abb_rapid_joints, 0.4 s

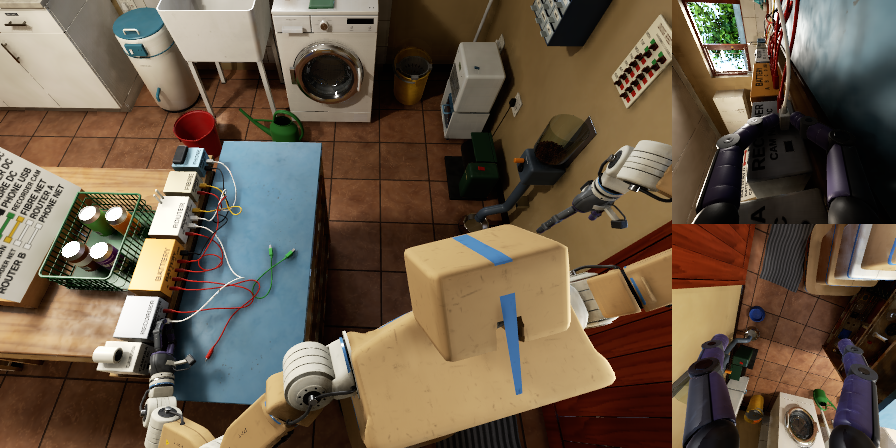R joints 10 131 7 129 -73 42 44, 227 -438 266, 0 0 -100, 0 100 0, 126, tips 0 -74 146, 0 74 147. L joints 143 134 -140 63 -25 44 39, 298 688 53, 99 -1 -16, -16 -2 -99, 11, tips 0 15 146, 0 -13 145. Torso joints 567. Base. Camera -54 227 1077, 47 -9 -88, -24 -97 -3
T_ROB_R: MoveAbsJ [10.4,131.3,6.7,129.2,-73.3,41.9,44.5], vmax, fine, tool0;
T_ROB_R: g_MoveTo 126.1;
T_ROB_R: Set_thumb [0.0,-74.4,146.1];
T_ROB_R: Set_index [0.0,73.6,146.7];
T_ROB_L: MoveAbsJ [142.8,133.9,-140.2,63.4,-24.8,44.4,39.3], vmax, fine, tool0;
T_ROB_L: g_MoveTo 11.2;
T_ROB_L: Set_thumb [0.0,14.8,145.9];
T_ROB_L: Set_index [0.0,-13.0,145.2];
Set_torso [567.1];
Set_base [0.0,0.0,0.0];

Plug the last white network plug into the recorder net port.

T_ROB_L: MoveAbsJ [128.7,132.6,-130.6,76.6,-28.8,33.0,42.9], vmax, fine, tool0;
T_ROB_L: g_MoveTo 13.8;
T_ROB_L: Set_thumb [0.0,16.3,145.5];
T_ROB_L: Set_index [0.0,-14.2,145.1];
Set_base [-0.1,-0.2,0.0];
